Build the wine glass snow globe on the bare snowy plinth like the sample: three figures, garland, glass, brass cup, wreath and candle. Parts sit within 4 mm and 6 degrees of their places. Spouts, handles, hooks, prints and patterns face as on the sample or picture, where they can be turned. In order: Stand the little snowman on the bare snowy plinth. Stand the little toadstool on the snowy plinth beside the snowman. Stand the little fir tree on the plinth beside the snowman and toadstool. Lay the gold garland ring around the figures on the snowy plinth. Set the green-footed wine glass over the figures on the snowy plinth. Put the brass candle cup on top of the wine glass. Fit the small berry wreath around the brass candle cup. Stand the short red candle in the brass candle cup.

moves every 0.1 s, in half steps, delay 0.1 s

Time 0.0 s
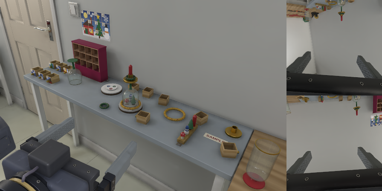C530 R483560321542507590410495543110e386526276 L367557440600507507494486599110e286478430

hold
B503497498
B509490493
R502500502 L502500502 B518481487
B527472480
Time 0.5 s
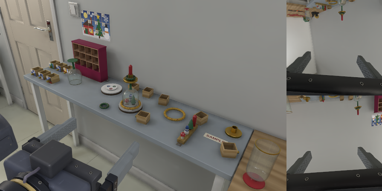C530 R485560321544507590410496544110e388526276 L371557441600507505496486599110e289478431

B534463475
B538458471
B541454469
B542453468
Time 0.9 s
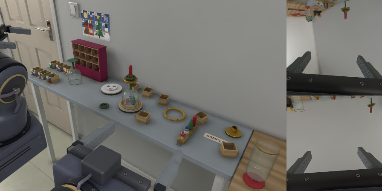C530 R506560316551507586415495552110e405526281 L403557446600507496505486599110e321478445

B542454468
B540457470
B534463474
B528469479
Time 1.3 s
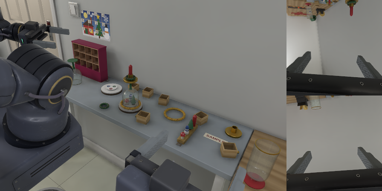C530 R526560310559507581419495559110e422526283 L434557449599507488513486598110e352478454

B520478484
B511488491
hold
hold
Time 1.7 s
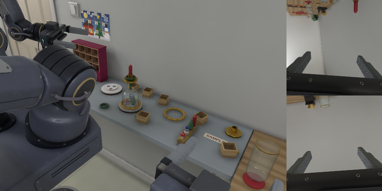C530 R532560307561507579421495562110e427526284 L445557449599507484516486598110e363478457

hold
hold
hold
hold
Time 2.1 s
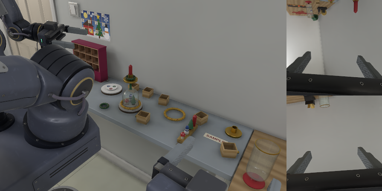C530 R531560307561507579421495562110e427526284 L444557449599507484516486598110e363478457

hold
R502498514496500500460 L492496512502502500462
R504498528492500498460 L484496524504506502500
R506506540476498492460 L476502530512518508500
R507514548460498486460 L472514530520530514500
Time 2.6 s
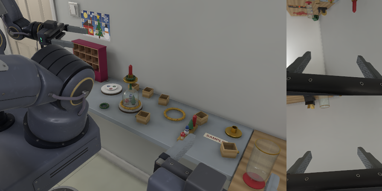C530 R532560311561510578421499562095e427524285 L442556452598509481520484597106e360477454

R507522550448496483460 L470528514528538520500
R507526548446494483460 L472540494532540522500
R507530548444492483473 L472548480536540522500
R507530546444490483500 L472554476538540522500
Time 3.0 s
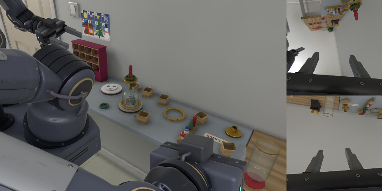C530 R534565322561531573421531553038e426516288 L436563453586529459549470582072e360476452

R506530542446488485500 L468558480538536524500
R506530542446486485500 L464562488540534524500
R506526542448484485500 L462558504542532522500
R506526542448482485500 L458554522542532522500
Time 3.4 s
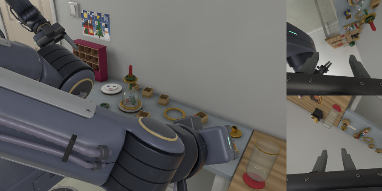C530 R535572331560551562423558527032e430508292 L429576449567556451574461555072e361476451

R506526542448480485500 L456546542544530524500
R506526542448478485500 L455540561546530525500
R506524540450474487500 L459526580546528523500
R506524540450472489500 L461516594544526520500
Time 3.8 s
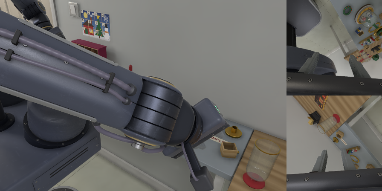C530 R536578340557566548429569490032e439497297 L419585459544581461590462523072e361475449

R508526542450472489500 L465504606546526521500
R508526542454470489500 L469496610546526521500
R506524544454466489500 L471488614548528519500
R506524544456466492500 L473486610548526519500
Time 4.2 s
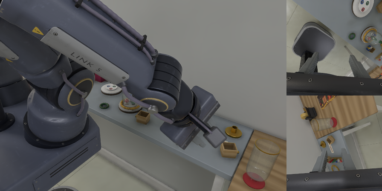C530 R538583348554576536439565454032e451487306 L412586479527594481596472497072e362475448

R506526544456464494500 L471490608550526519500
R506524544458462494500 L471498602548526517500
R504522542464464494500 L471510582538522512500
R504520536468466496500 L471522564526516508500
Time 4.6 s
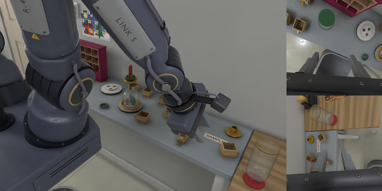C530 R539589359551583523464545418032e471475330 L406585505513598515595493468072e364475450

R504516532472468498500 L473526548518510506500
R504516530476472498500 L482520530510506504500
R504514528480474498500e532500536 L490514514e510506512
R502514528480472500500e520508524 L492512510
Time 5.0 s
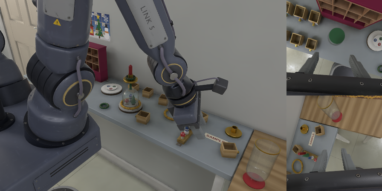C530 R540593365548586518482529406032e480472342 L401589514510596524592500462072e367475453

R502520538476462500500e528510538 L494508504
R503522550472452500500e541504568
R505528554472448502500e541508574
R505528552474448502500 L498500498
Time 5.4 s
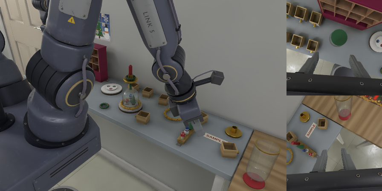C530 R541598375544589515513510401032e488474355 L401591515510596525592500461072e368477455

R505530554478446502500
R505530556482446504500
R505530556486446504500
R503532560488444506500
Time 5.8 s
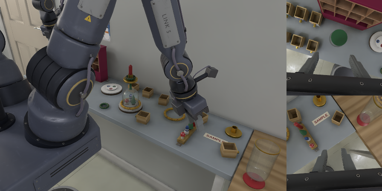C530 R542604386537592515546496411032e494478364 L400591515510596525592500461072e368477455

R503532562492444506500
R505534566496444506500
R505536574502442508500
R505538578506444508500
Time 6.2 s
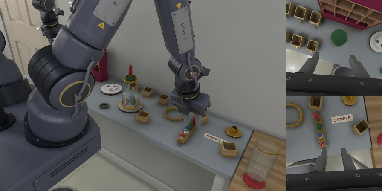C530 R543613401523595523582494443032e508487367 L400591515510596525592500461072e368477455

R507546572508454506500
R505552562506468504500
R502548538504484502500
R500538516
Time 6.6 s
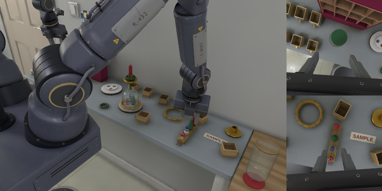C530 R545623416510594532595500470032e521499368 L401591515510596525592500462072e368477455

R500520502
R498506498 L498498498
hold
hold
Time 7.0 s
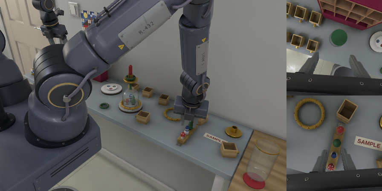C530 R545627417510594533596500471032e522501368 L401591515510596525592500461072e368477455

hold
hold
R498498498
R498496498 L498498498
hold
R498498498
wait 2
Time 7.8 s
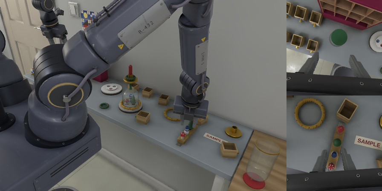C530 R545627417510594533596500470032e522501368 L400591515510596524592500461072e368477454

R496508496
R496518494
R496528494
R498530498
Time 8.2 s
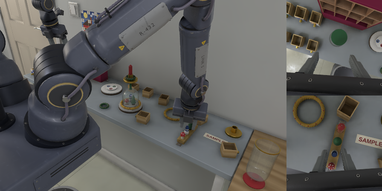C530 R544631416510594533596500470032e524504368 L400591515510596525592500461072e368477454

R498526498
R498516498
R498508498
hold
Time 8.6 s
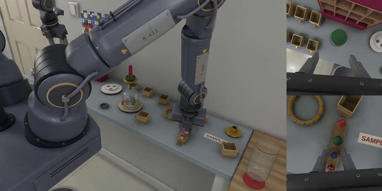C530 R544635416510594533596500471032e526507369 L400591515510596525592500461072e368477454

R500498500
R500498500502500498480
hold
R498498498500500500500
hold
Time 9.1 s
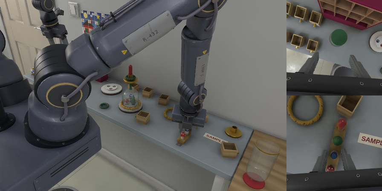C530 R544635416511594533596500471032e527507369 L400591515510596525592500461072e368477454

hold
hold
R500496500 L496496498
R500486500 L492484490
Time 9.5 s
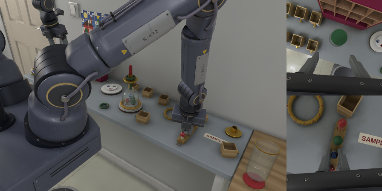C530 R544635416510594533596500470016e526507369 L400591515510596525592500461072e367477454

R496474500500502500496 L484468480
R482464502 L472448462
R464458506500504500500 L461440448
R438464513500506500500 L463458450
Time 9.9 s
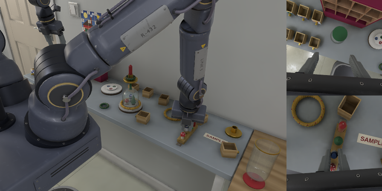C530 R542629416511594533595500469016e522501370 L396583509510596525592500461072e358473442

R414474523500508500500 L470480462
R404484533498510500500 L486496480
R402486541498510500500
R401488547500510500500
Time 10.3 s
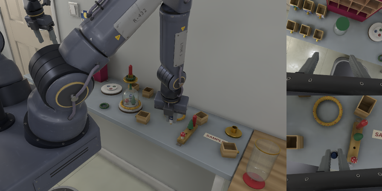C530 R526624421512594532593500464016e514494380 L392579502510596525592500462072e352473436

R405488549500510500500
R407488555500510502500 L498498498
R407490557500510502500
R409492557500510500500
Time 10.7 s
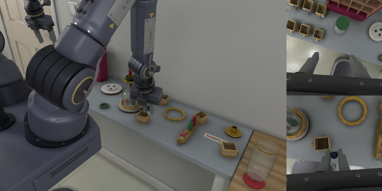C530 R503622433515594530590500456016e492489402 L391579502510596525592500461072e352473436

R411492557500512500500
R409492561500512500500
R411494561500510500500
R417496565500510500500
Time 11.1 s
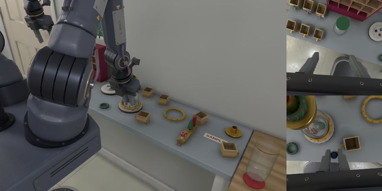C530 R484620446518594528585500448016e463489414 L391579502510596524592500462072e352473436

R425496573502512500500
R437498583502512500500e338546516
R447500591502512500500e348564514
R457500598502510500500e378576515
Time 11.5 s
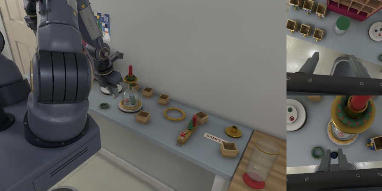C530 R469620463520594527580500440016e428499418 L391579502510596524592500462072e352473436

R469500598502510500500e416578517
R477502602502510500500e446578523
R483502602500508500500
R483502606500508500500
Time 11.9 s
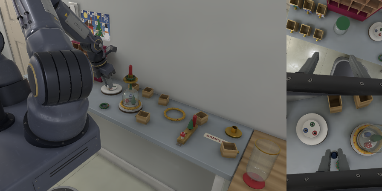C530 R462621482522594526576500435016e416512421 L391579503510596524592500461072e352473436

R485504600502508500500
R487514584
R489524564502502500500
R496530536
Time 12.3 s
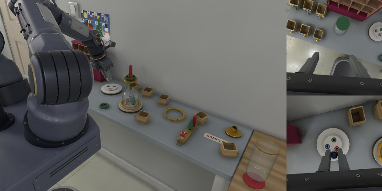C530 R458623505524594524572499431016e416531430 L391579503510596524592500461072e352473436

R500528512
R500516500
R500504498
hold
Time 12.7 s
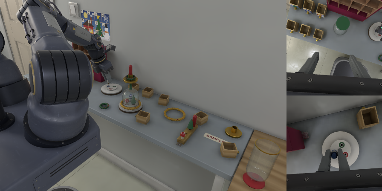C530 R458628508524594524572500430016e417534431 L391579503510596524592500461072e352473436

R500498498
hold
hold
hold
R502498498 L502496496
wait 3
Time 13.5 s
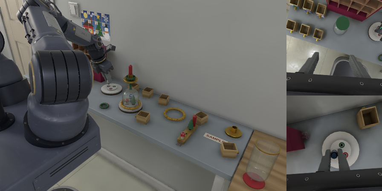C530 R458628508524594524572500430016e417534431 L391578502510596524592500461072e352473436

R498504496
R498512496
R500516496
R500516498
R500514498
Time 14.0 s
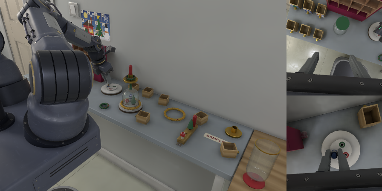C530 R458631508524594524572500430016e417536432 L391578502510596524592500461072e352473436

R500514498
R500514496
R500516496
R500514496
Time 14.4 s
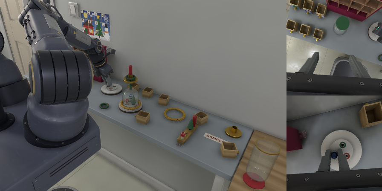C530 R458633508524594525572500430016e417537432 L391578502510596524592500461072e352473436

hold
hold
R500504496
R500498496500502502510
R500498496500502502507
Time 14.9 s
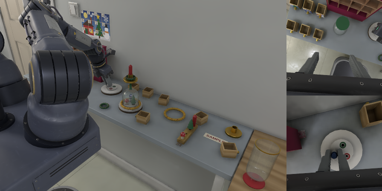C530 R458634508524594525572500430016e417537432 L391579502510596524592500461072e352473436

hold
R500498496500500500500
hold
hold
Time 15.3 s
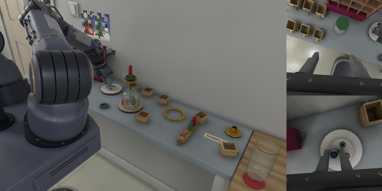C530 R458634508524594525571500430023e417537432 L391578502510596524592500461072e352473436

R500496498
R500486498e494498496
R500472496
R500454496
R502442490
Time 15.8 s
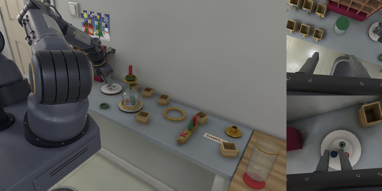C530 R458630508524594525571500430023e416534431 L391578502510596524592500461072e352473436

R506444466500498500500
R511454438
R513466412500496500500
R517476398500496500510e490428458
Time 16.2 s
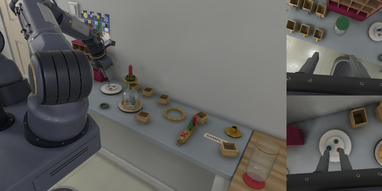C530 R459619499524594525572500431023e414520424 L391578502510596524592500461072e352473436

R519480392498496500500
R523482390498496500500
R529484394500496500500
R537486398500496500500
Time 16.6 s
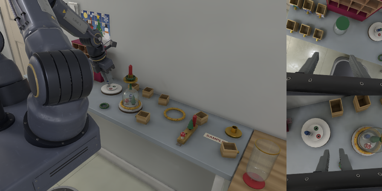C530 R463615479523594526574500433023e416507417 L391578502510596524592500461072e352473436

R549490403498496500500
R559494405498496500500
R569498411498496500500
R575500421500496500500
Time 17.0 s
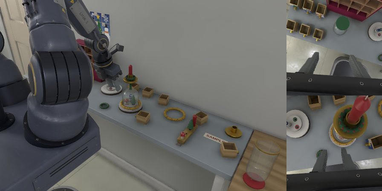C530 R475613456522594526577500436033e441488411 L392578502510596524592500461072e352473436

R581504425500496500500
R585508429500496500500
R587510431498496500500
R587510433498496500500
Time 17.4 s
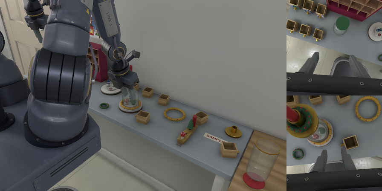C530 R491614442521594527579500439033e467484407 L392578502510596524592500461072e352473436

R587510435500496500500
R589512435500496500500
R591512435
R591512437500498500500
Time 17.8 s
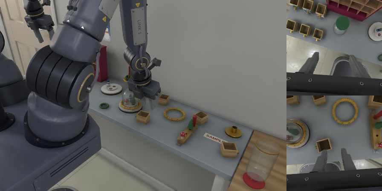C530 R510617429520594527581500442033e492485395 L392578502510596524592500461072e352473436

R589512437500496500500
R589512439
R581518445500498500500
R569526453
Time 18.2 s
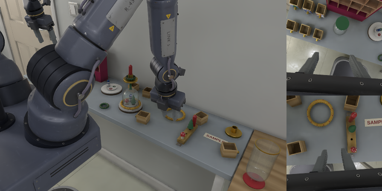C530 R532620414519594528583500444033e511491375 L392578502510596524592500461072e352473436

R540540470
R516548486
R504544494
R500530498
